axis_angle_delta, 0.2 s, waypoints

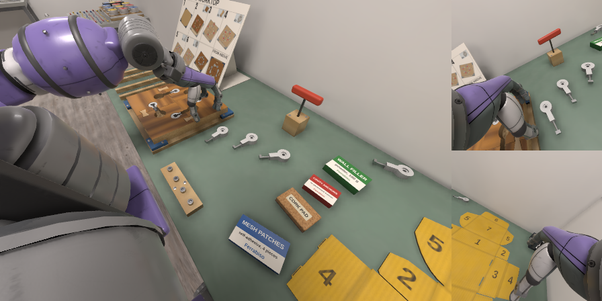R 277 -417 284, 0 0 -100, 99 -17 0, 96, tips 15 -12 123, 21 106 124, 4 106 125, -13 107 122. L 356 421 80, 4 -8 -100, -99 -15 -3, 58, tips 15 -10 124, 23 -83 126, 7 -84 126, -10 -41 66. Base. Head 53 49. Camera 155 62 379, 39 52 -76, 80 -60 0

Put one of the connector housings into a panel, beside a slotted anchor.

right position: 0.0 0.0 0.0; thumb: 0.0 0.0 0.0; index: 0.0 0.0 0.0; middle: 0.0 0.0 0.0; ring: 0.0 0.0 0.0
left position: 3.9 -5.4 -0.2; rotation: 0.07 0.01 -1.00 34.3; gripper: 5.9; thumb: 0.0 0.0 0.0; index: 0.0 0.0 0.0; middle: 0.0 0.0 0.0; ring: 0.0 0.0 -0.1
base: -0.1 0.0 0.0
head: -0.1 0.0
